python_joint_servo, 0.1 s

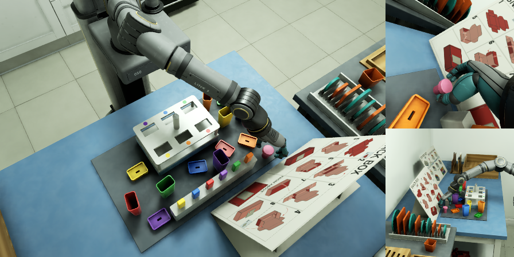R joints -160 -69 -124 64 -56 34 2, 661 140 51, 0 1 -100, 86 51 0, 44, tips 13 11 105, 18 68 105, 3 68 105. Torso joints 545. Base. Camera 817 -258 785, -40 29 -87, 56 83 2
arm.servo_j([-2.791, -1.210, -2.173, 1.121, -0.969, 0.591, 0.031])
arm.gripper.move(0.044)
arm.move_thumb(0.013, 0.011, 0.105)
arm.move_index(0.018, 0.068, 0.105)
arm.move_middle(0.003, 0.068, 0.105)
torso.move(0.545)
base.move(0.000, 0.000, 0.000)

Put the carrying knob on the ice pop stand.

arm.gripper.move(0.034)
arm.move_thumb(0.013, 0.016, 0.105)
arm.move_index(0.018, 0.064, 0.105)
arm.move_middle(0.003, 0.064, 0.105)
